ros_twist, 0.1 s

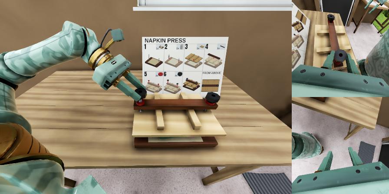R 363 -341 148, 34 25 -91, 87 -45 20, 50. L 416 199 170, 20 -77 -61, -97 -26 1, 36. Base. Head 34 41. Camera 234 48 357, 62 43 -66, 57 -82 0

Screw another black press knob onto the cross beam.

right_twist: {linear: {x: 0.000, y: 0.000, z: 0.000}, angular: {x: 0.00, y: 0.00, z: 0.00}}
right_gripper: {position: 0.050}
left_twist: {linear: {x: 0.000, y: 0.005, z: -0.013}, angular: {x: 0.00, y: 0.00, z: 0.00}}
left_gripper: {position: 0.026}
cmd_vel: {linear: {x: 0.000, y: 0.000}, angular: {z: 0.00}}
head: {pan: 0.00, tilt: 0.00}
